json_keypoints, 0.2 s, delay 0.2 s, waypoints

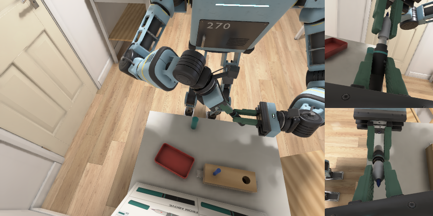R 475 -8 154, 2 67 -74, 96 19 19, 17. L 475 37 109, -1 -100 -4, -100 1 -1, 22. Base. Camera 788 -142 614, -51 -15 -85, -18 98 -6
{"right": {"points": [473.2, -88.2, 243.1, 457.2, -11.7, 150.1, 493.0, -4.6, 157.3]}, "left": {"points": [476.5, 156.5, 113.7, 454.5, 36.8, 108.8, 496.2, 36.4, 109.1]}, "base": [0.0, 0.0, 0.000]}

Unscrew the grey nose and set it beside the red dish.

{"right": {"points": [475.3, -98.0, 253.1, 467.3, -19.9, 161.8, 486.7, -16.1, 165.6]}, "left": {"points": [476.3, 157.0, 115.1, 465.4, 37.2, 109.9, 485.4, 37.0, 110.1]}, "base": [0.4, 0.1, 0.000]}
